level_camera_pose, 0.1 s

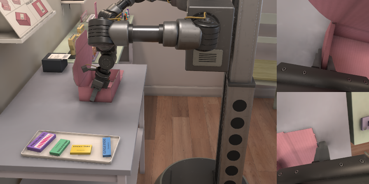R -178 785 1921, 0 100 0, 13 0 99, 0. L -225 777 1523, -38 92 4, 13 1 99, 9. Base. Camera 798, -1 44 90, 100 2 0
R456696730500600500513500599000 L444694631462592504513501599009 B500500500

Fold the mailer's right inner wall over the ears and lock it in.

R455697728500600500513500599000 L443696631459591502512503599008
